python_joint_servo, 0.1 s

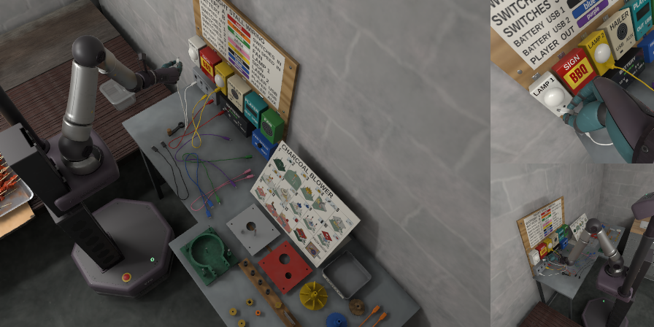R joints -21 34 6 120 33 -51 60, 600 187 258, 72 59 -37, 63 -78 -1, 1, tips 16 35 125, 16 57 126, 6 45 62, -11 43 56, -22 42 51. Torso joints 753. Base. Camera 27 -1000 1634, 32 39 -87, 79 -61 1
arm.servo_j([-0.360, 0.597, 0.098, 2.099, 0.575, -0.894, 1.047])
arm.gripper.move(0.001)
arm.move_thumb(0.016, 0.035, 0.125)
arm.move_index(0.016, 0.057, 0.126)
arm.move_middle(0.006, 0.045, 0.062)
arm.move_ring(-0.011, 0.043, 0.056)
arm.move_little(-0.022, 0.042, 0.051)
torso.move(0.753)
base.move(0.000, 0.000, 0.000)

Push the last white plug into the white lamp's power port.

arm.servo_j([-0.365, 0.596, 0.103, 2.054, 0.541, -0.838, 1.020])
arm.gripper.move(0.000)
arm.move_thumb(0.018, 0.047, 0.121)
arm.move_index(0.018, 0.045, 0.122)
arm.move_ring(-0.011, 0.044, 0.055)
arm.move_little(-0.021, 0.041, 0.051)
